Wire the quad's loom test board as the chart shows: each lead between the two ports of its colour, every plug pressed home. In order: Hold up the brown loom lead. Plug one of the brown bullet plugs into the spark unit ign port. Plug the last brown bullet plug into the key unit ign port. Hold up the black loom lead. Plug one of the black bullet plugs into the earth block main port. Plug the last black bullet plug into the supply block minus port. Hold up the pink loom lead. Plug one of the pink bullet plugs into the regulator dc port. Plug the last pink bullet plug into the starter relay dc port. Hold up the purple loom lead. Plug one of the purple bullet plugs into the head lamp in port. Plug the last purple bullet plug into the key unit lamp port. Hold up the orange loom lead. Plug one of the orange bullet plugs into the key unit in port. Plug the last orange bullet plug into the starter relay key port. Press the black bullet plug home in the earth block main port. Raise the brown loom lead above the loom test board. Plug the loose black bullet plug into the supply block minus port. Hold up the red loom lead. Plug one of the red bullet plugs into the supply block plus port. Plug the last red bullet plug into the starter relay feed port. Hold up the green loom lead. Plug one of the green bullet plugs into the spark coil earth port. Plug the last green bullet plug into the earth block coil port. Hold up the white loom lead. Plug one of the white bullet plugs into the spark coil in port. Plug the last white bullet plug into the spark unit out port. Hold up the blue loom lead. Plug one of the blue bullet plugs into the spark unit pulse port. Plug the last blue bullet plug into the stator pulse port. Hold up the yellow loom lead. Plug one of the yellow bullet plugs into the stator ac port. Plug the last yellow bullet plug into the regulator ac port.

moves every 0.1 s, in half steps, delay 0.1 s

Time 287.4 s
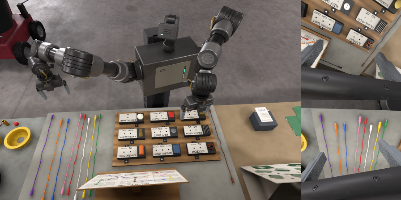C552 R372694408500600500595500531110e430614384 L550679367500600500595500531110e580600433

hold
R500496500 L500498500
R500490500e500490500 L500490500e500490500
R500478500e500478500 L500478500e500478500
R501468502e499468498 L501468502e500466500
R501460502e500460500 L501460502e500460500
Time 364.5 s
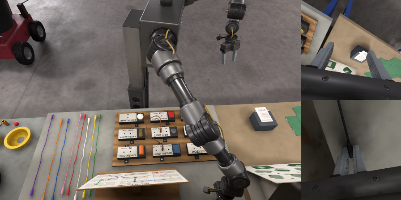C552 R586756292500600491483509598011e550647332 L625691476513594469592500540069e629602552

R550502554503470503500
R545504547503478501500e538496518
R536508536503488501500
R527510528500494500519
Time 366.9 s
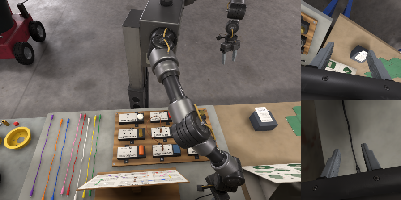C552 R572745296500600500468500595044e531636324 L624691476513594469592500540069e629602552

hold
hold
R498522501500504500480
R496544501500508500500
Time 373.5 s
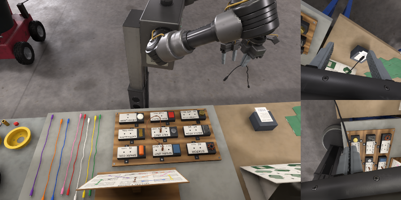C552 R614651422500600500523500403002e574565376 L624691476513594469592500540069e629602552

hold
hold
hold
hold
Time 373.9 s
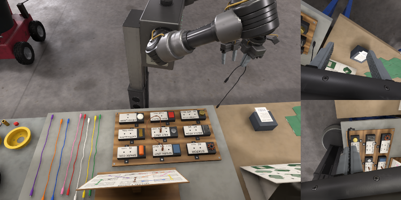C552 R614651422500600500523500403002e574565376 L625691476513594469592500540069e629602552

hold
hold
hold
hold
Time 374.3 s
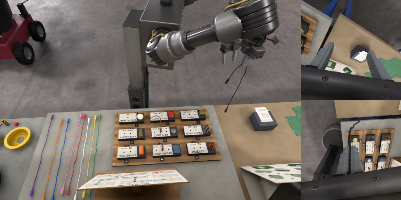C552 R614651422500600500523500403002e574565376 L624691476513594469592500540069e629602552

hold
hold
hold
hold
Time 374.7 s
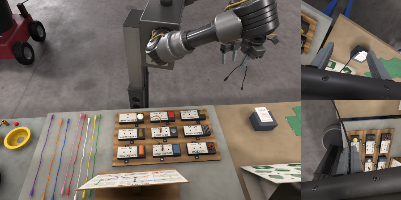C552 R614651422500600500523500403002e574565376 L624691476513594469592500540069e629602552

hold
hold
hold
hold
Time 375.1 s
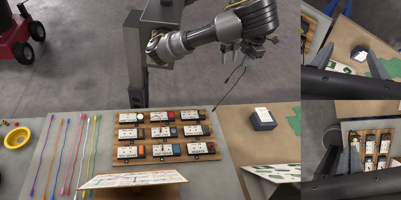C552 R614651422500600500523500403002e574565376 L624691476513594469592500540069e629602552

hold
hold
hold
hold
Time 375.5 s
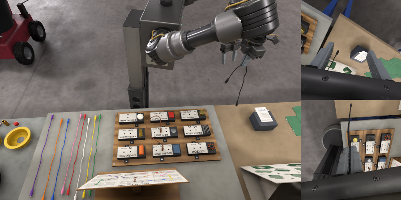C552 R614651422500600500523500403002e574565376 L624691476513594469592500540069e629602552

hold
hold
hold
hold
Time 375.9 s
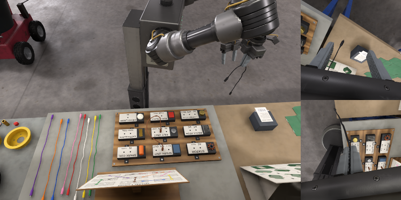C552 R614651422500600500523500403002e574565376 L624691476513594469592500540069e629602552

hold
hold
hold
hold
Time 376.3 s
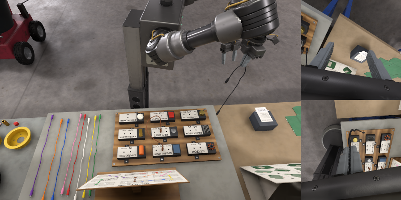C552 R614651422500600500523500403002e574565376 L624691476513594469592500540069e629602552

hold
hold
hold
hold
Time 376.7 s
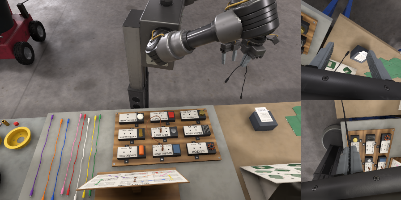C552 R614651422500600500523500403002e574565376 L624691476513594469592500540069e629602552

hold
hold
hold
hold
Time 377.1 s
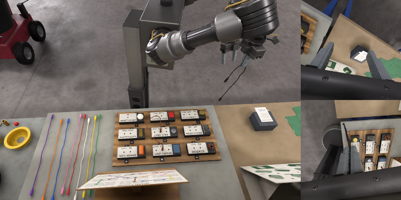C552 R614651422500600500523500403002e574565376 L624691476513594469592500540069e629602552

hold
hold
hold
hold
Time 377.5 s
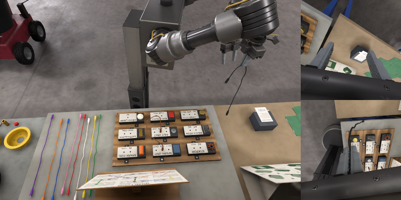C552 R614651422500600500523500403002e574565376 L624691476513594469592500540069e629602552

hold
hold
hold
hold
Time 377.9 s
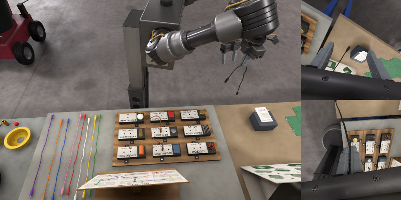C552 R614651422500600500523500403002e574565376 L624691476513594469592500540069e629602552

hold
hold
hold
hold
